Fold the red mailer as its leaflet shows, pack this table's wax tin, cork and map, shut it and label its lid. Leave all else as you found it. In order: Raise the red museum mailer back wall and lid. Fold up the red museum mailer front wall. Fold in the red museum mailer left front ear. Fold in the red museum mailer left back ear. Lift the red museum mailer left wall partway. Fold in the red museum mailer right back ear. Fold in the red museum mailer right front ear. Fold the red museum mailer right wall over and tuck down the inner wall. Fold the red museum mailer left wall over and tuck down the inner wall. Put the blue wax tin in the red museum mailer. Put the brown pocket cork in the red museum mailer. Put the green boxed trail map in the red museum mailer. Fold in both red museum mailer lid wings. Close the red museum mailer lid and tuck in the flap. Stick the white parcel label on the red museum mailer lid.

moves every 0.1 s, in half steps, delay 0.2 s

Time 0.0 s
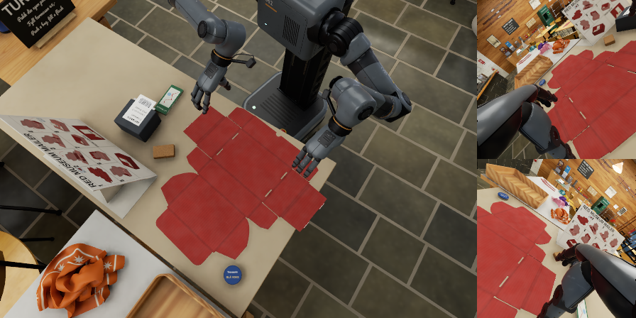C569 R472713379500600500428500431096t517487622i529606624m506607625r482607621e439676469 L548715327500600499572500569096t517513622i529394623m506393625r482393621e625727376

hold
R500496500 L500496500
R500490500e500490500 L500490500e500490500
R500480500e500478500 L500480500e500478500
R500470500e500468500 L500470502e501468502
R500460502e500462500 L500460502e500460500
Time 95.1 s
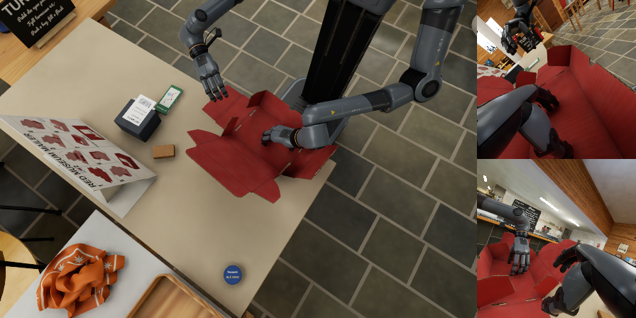C569 R476721393541577451505444417062t517508624i527586625m506586625r484587621e509700503 L530751352499600499586501450075t517499623i528408625m506408624r483407621e629694374

R497504495
R497504497500500500500 Lt500500501
R490516516501512488500
R481534543505528472500
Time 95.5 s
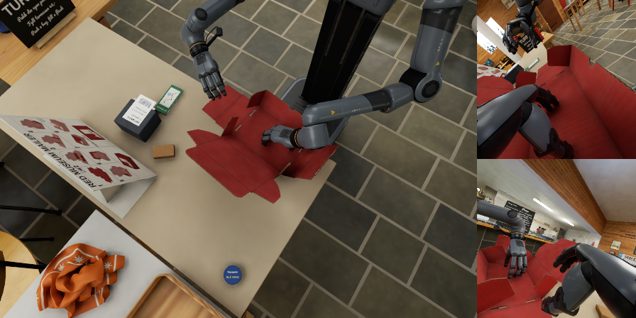C569 R476721393541577450504444417062t517508624i527586625m506586625r484587621e509700503 L530751352499600499586501450075t517499624i528408625m506408624r483407621e629694374

R478546558507538463500
R475546562507540461500
R475546560507540461500
R476544558507542461500
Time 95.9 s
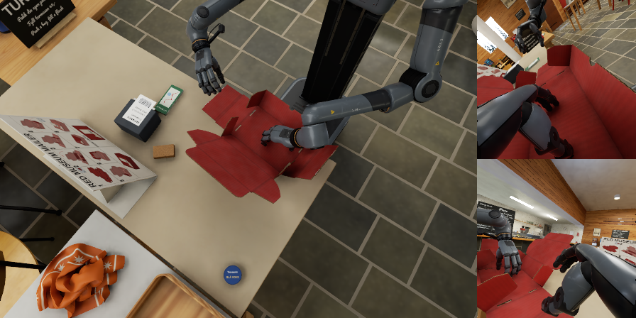C569 R472729404545568442470451418062t517508624i527586625m506586625r484587621e520701511 L530751352499600499586500450075t517499624i528408625m506408624r483407621e629694374

R484540560505542460500 Lt499501499
R497534565505540460500 Lm500490501
R517526566507540461500
R536516564507540461500
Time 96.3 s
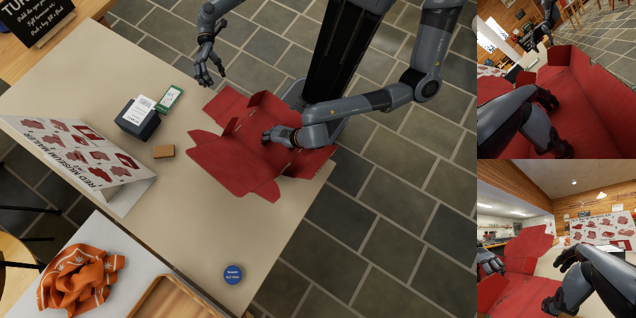C569 R469736418544557431434469432062t517508624i527586625m506586625r484587621e533700519 L530751352499600499586500450075t517499624i528408625m506408624r483407621e629694374

R549516561507540461500
R548522557507540461500e583458547
R531522534504526474500e544466537
R510514511502510490500e510486517
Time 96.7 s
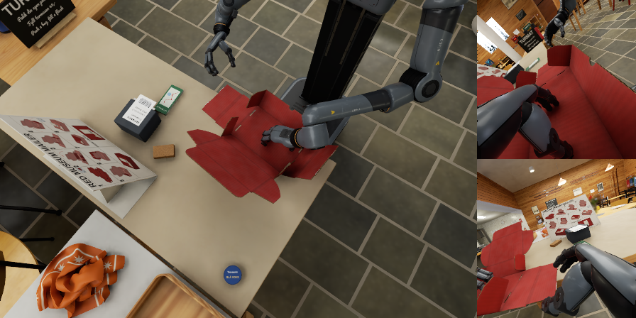C569 R478740432537548421411495455062t517508624i527586625m506586625r484587621e553693529 L530751352499600499586501450075t517499623i528408625m506407624r483407621e629694374

hold
Lt500501500
hold
L497502497500500500500
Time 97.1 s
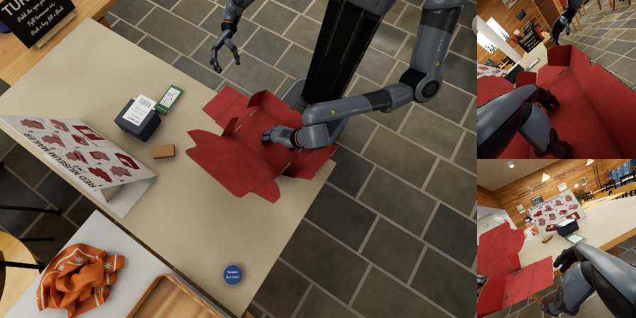C569 R480741434535547419409499459062t517508624i527586625m506586625r484587621e554691531 L530751352499600499586501450075t517499623i528408625m506407625r483407621e629694374

hold
L497504497m500496500
Lm500505500
Lt500499500m500506500
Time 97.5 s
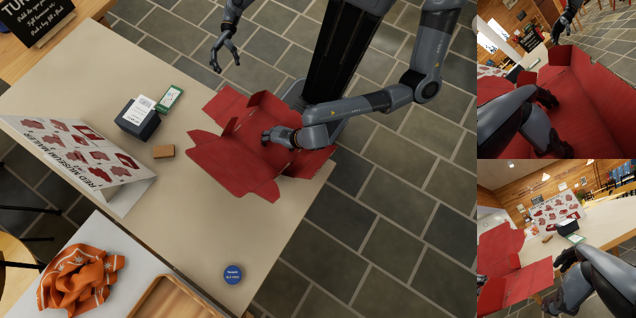C569 R479742433536548420409499459062t517508624i527586625m506586625r484587621e554691531 L529751352498600499586501450080t517500623i528408625m506399625r483407621e629694374

R503530503 Lm500508499
R507592504499502498500
R516618494e476526470 Lm500506499
R525592471e477522474 Lm500502500
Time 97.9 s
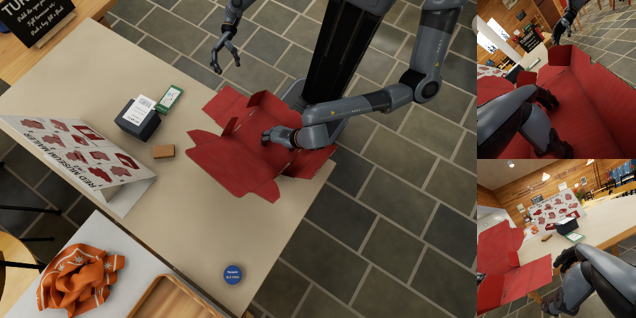C569 R480750434535547419408500460062t517508624i527586625m506586625r484587621e553693528 L529751352498600499586501450076t517499623i528408625m506406624r483407621e629694374

R531550450
R539520433e494512484 Lm500499500
R537490441502498500500e493500502
R520456468
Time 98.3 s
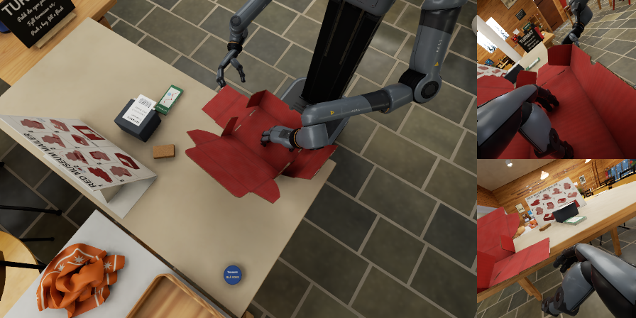C569 R487763424535546419408500460062t517508624i527586625m506586625r484587621e550697523 L529751352499600499586501450075t517499623i528408625m506408624r483407621e629694374

R505432487500490500500 Lt500500501
R497418489500476500500
R494414480500468500500 Lm500499501
R496420466500468500500
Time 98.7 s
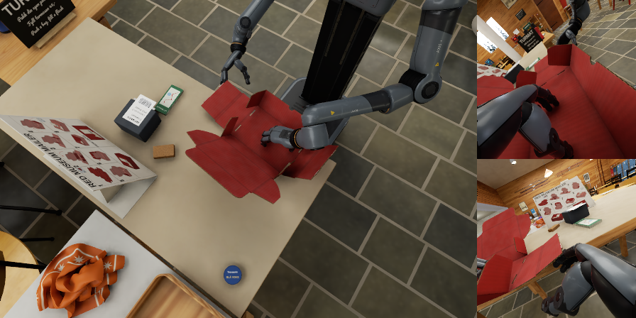C569 R489750419542547422412500452062t517508624i527586625m506586625r484587621e547694528 L529751352499600499586501450075t517499624i528408625m506408624r483407621e629694374

R503430453500472500500
R510438443500474500500
R516448434500478500500i500501500
R521458429500482500500 Lt500500499
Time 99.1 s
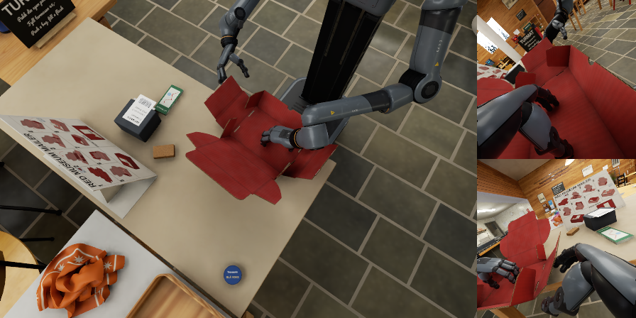C569 R491733409560547435426500433062t517508624i527585625m506586625r484587621e535695528 L529751352498600499587501450075t517499624i528408625m506407625r483407621e629694374

R528468428500486502500
R533476432503490505500
R515490456503492505500i500502500
R468508507499496498500
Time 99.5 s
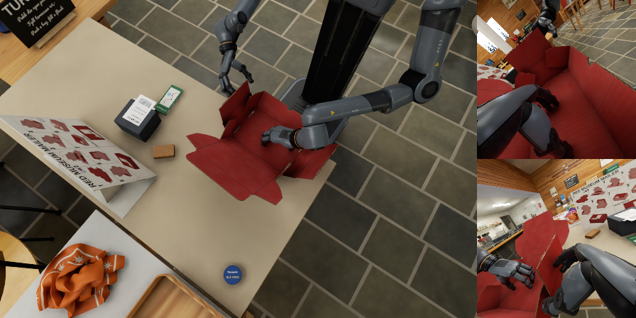C569 R496727396564549441433500426062t517507623i527585625m506586625r484587621e528699520 L529751351498600499587501450075t517499623i528408625m506407625r483407621e629694374

R427530546495498495500e468486513
R414546559497500497500
R418544558
R421524561i500499500 Lm500499500
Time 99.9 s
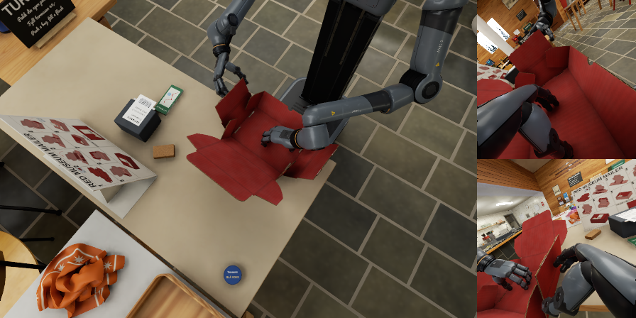C569 R485733402566547442434500425063t517507623i527587625m506586625r484587621e521698520 L529751352498600499587501450075t517499623i528408625m506407625r483407621e629694374

R438506553
R468500529
hold
Lt500501500
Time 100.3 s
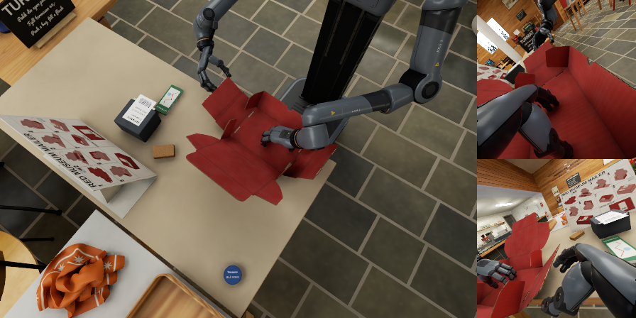C569 R472735412566547441434500425062t517507623i527586625m506586625r484587621e518696521 L529751352498600499586501450075t517499623i528408625m506407625r483407621e629694374

Lt500501501
hold
hold
R502500500
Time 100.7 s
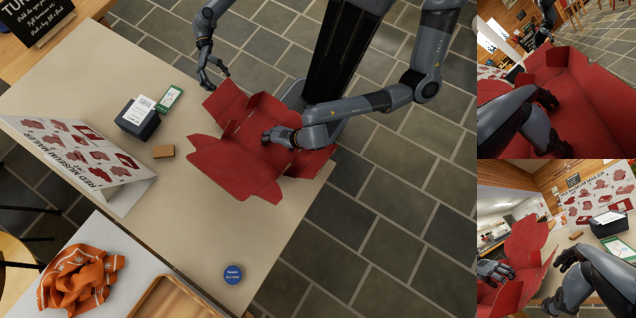C569 R472736412566547442434500425062t517507623i527586625m506586625r484587621e518696521 L529751352499600499586501450075t517499624i528408625m506407625r483407621e629694374

hold
hold
R500500500 Lt500500499
hold
hold
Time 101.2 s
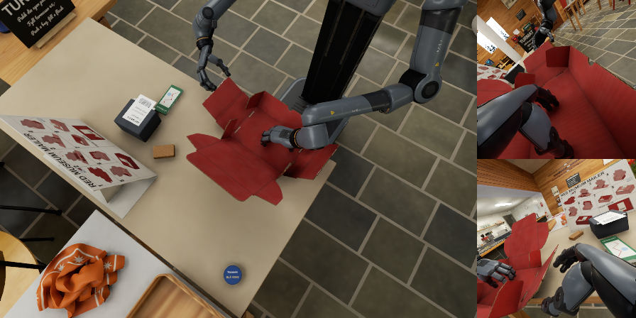C569 R472735412566547442434500425062t517507623i527586625m506586625r484587621e518696521 L529751352499600499586501450076t517500624i528408625m506407625r483407621e629694374

Rt500496500i501506499m500502499
Rt500482499i502520495m500514498r499507499
Rt500468492i504534488m500528493r498520496
Rt500465487i504534485m500536487r497533489
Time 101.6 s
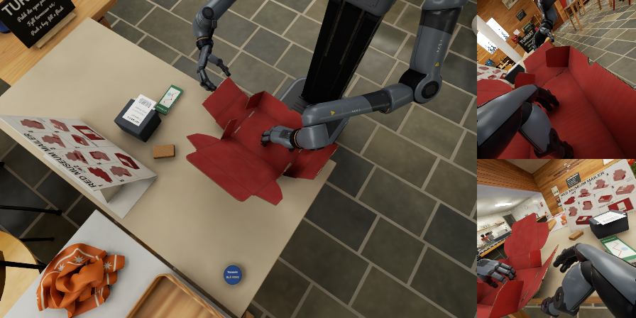C569 R472735412566547442434500425083t517497624i528598622m506594624r484590621e518696521 L529751352498600499586501450076t517500623i528408625m506407625r483407621e629694374

Rt500472484i502522489m500531485r497533487
Ri501512491r498522489 Lm500501499
Rr499511493
Ri500503497m500503498r499506495 Lt501499501m500501500
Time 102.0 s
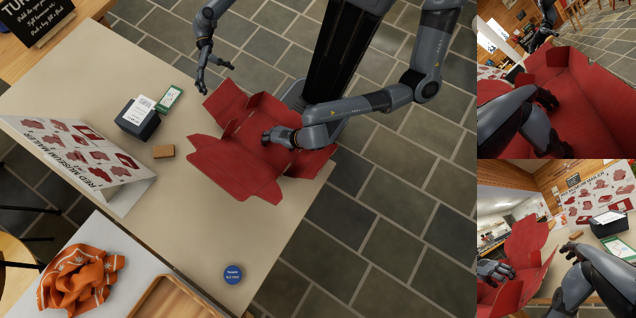C569 R472735412566547442434500425096t517470614i532628608m506629609r480626608e518696521 L529751352498600499586501450076t517500623i528408625m506407624r483407621e629694374

hold
hold
hold
L502478499t500501500i500497500m500497500r500497500
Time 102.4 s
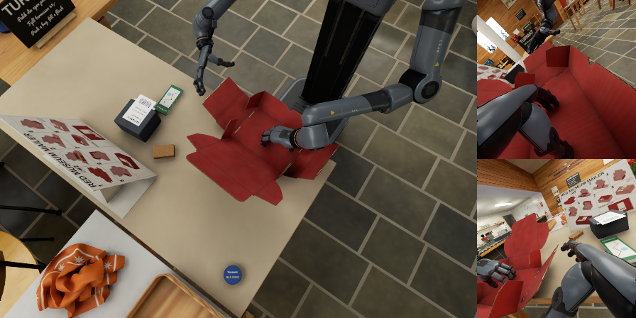C569 R472735412566547442434500425096t517464607i532630606m506631607r480630604e518696521 L529751352499600499586500450076t517500624i528408625m506408624r483407621e629694374

L507454498502496500500t500508499i501492500m500490500r499492500
L512440503501478504500t500513498i501487499m500486500r499488500
L517442508499458506500r499492500
L518442512498448508500m500494500r499494500
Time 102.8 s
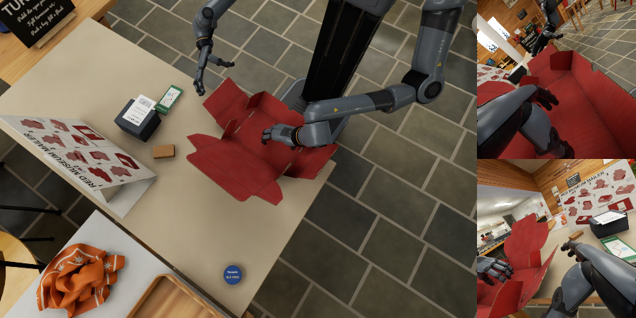C569 R472736412566547442434500425096t517464607i532630606m506631607r480631604e518696521 L530743352498600499590502456091t517507623i529399625m506399625r483400621e633694374

L516442512500444510500r500497500
L511446513500444510500
L509448514500444508500r500499500e516532572
L509448523498444508500
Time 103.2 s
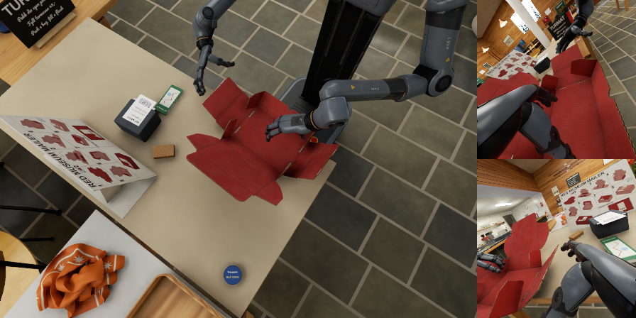C569 R472735412566547442434500425096t517464607i532630606m506631607r480631604e518696521 L534731354492600496600508495096t517513622i529394624m506393625r482393621e643698385

L511450531498442508500
L515466551498442508500
R499500498t500502501i500497503m500497503r500497502 L519488566498444508500
R489504479495500497500t500505505i499492507m500492507r501492507 L515518565498444508500
